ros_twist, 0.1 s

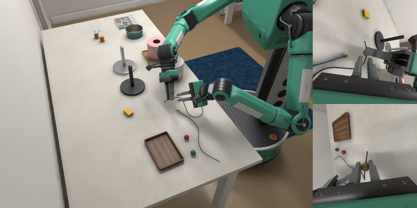R 635 256 845, 7 69 -72, 30 -70 -64, 20. L 594 279 857, 68 -50 -54, 7 -69 72, 14. Camera 835 1084 1676, -11 -69 -72, -98 19 -3

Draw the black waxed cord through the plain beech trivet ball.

right_twist: {linear: {x: 0.000, y: 0.000, z: 0.000}, angular: {x: 0.00, y: 0.00, z: 0.00}}
right_gripper: {position: 0.000}
left_twist: {linear: {x: 0.086, y: 0.057, z: 0.011}, angular: {x: -0.25, y: 0.56, z: -0.01}}
left_gripper: {position: 0.014}
